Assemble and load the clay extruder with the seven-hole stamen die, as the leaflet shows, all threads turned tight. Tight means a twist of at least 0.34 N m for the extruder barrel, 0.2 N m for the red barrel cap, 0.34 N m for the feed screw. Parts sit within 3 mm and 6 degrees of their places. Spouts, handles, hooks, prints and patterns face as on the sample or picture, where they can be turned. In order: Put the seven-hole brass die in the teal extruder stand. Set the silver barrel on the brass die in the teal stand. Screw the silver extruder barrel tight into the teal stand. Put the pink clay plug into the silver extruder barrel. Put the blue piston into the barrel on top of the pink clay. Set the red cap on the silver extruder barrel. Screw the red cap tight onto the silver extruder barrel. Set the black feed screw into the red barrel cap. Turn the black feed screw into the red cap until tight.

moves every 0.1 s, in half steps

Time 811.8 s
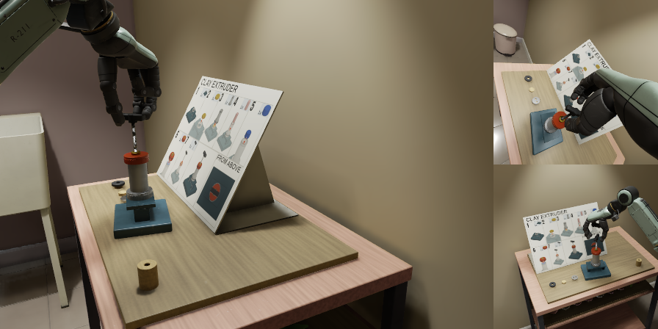C517 R441533450501600502543498590046t519523649i531588650m508589650r487548580e387522360

R489498549494516503500
R503500547499530501500
R522500537500536500500
R539500526501538499500t501503500
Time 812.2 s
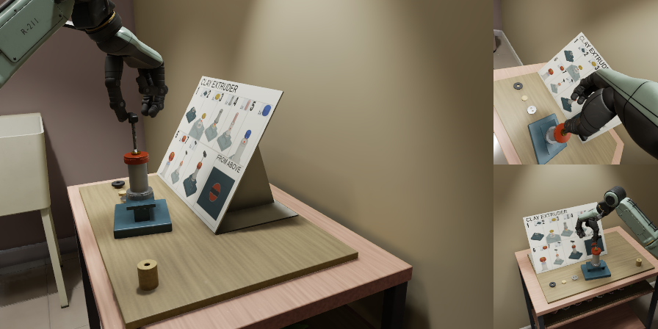C517 R444533459500600499562501579049t519520649i531588650m508589650r487548580e389519368

R551498512501538499500t501504500
R555500497501538499500t501505500
R553500477501538499500
R542502460500538500500t499505500
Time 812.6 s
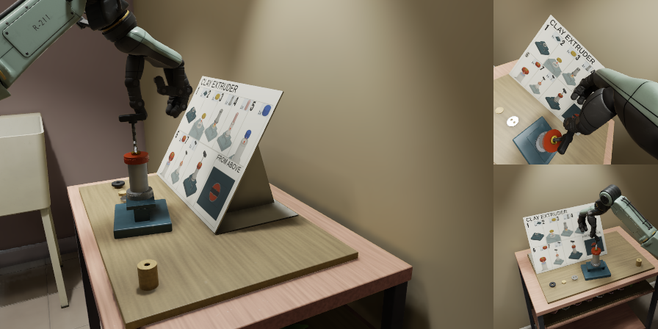C517 R455534457500600500582500557045t522524649i531588650m508589650r487548580e391517372

R527500447500536500500
R508500442499536499500t497502499
R488502445499538499500t496499499
R473502454499538499500t496497500
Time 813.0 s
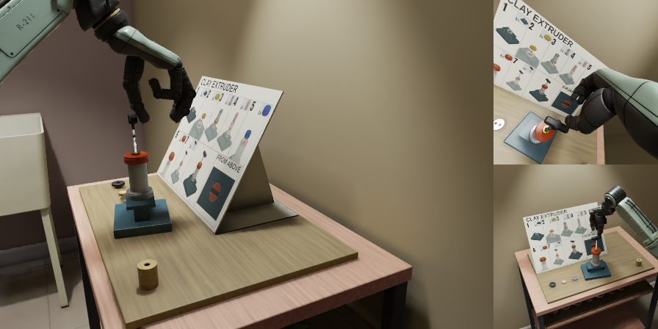C517 R455534445500600501595500531040t520529648i531588650m508589650r487548580e389519368

R460502470497536500500t497495500
R454500486499534501500t498494501
R456502509499528501500t499494501
R464502526497518500500t500494501
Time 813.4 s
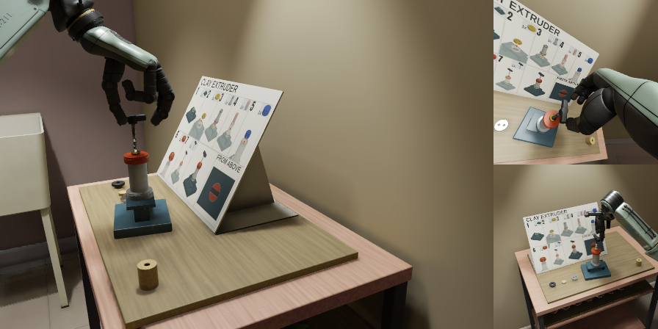C517 R447534443500600500600500508044t517525649i531588650m508589650r487548580e385520368

R478502541497508500500t501495500
R495500549500502500500t502496500
R513500546
R530500537t504499500
